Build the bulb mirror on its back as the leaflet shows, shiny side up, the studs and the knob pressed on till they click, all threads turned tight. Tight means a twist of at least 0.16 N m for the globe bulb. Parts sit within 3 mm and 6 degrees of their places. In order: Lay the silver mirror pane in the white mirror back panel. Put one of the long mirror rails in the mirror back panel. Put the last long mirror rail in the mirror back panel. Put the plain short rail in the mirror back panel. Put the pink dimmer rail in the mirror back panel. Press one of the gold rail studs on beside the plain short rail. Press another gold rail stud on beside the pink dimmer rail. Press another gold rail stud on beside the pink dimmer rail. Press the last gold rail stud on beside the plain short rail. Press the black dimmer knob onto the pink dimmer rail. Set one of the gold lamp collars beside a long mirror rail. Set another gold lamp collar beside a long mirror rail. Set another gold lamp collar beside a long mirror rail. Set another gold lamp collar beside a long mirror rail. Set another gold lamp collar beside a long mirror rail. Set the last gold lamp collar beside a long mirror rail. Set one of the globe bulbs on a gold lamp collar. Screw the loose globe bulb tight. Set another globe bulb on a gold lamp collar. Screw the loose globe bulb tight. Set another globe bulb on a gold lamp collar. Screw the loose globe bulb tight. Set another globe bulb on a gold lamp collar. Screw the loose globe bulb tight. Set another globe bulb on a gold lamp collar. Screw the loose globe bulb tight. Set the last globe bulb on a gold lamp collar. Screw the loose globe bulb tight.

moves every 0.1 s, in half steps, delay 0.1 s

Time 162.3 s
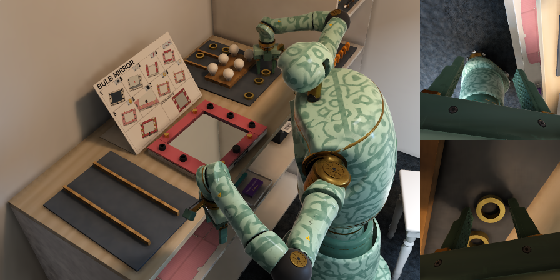C543 R547806690500600500600500504052e610730661 L492775458499600500457500590072e535734401

R502500499
hold
hold
R500500500500500500460
R500500500500500500460
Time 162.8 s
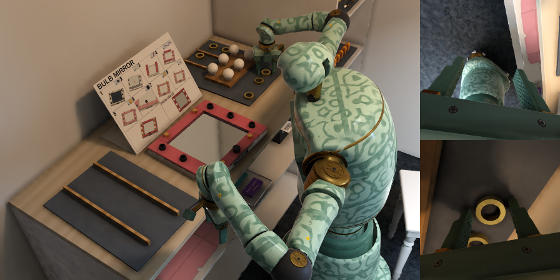C543 R547807690500600500600500504051e610731661 L492775458499600500457500590072e535734401

R500498500500500500461
hold
hold
R503500501
R503496501
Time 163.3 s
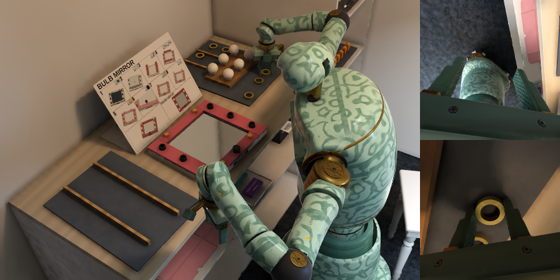C543 R547807690500600500600500504038e610731661 L492775458499600500457500590072e534734401

R500482500
R497464495
R486450481
R470444464
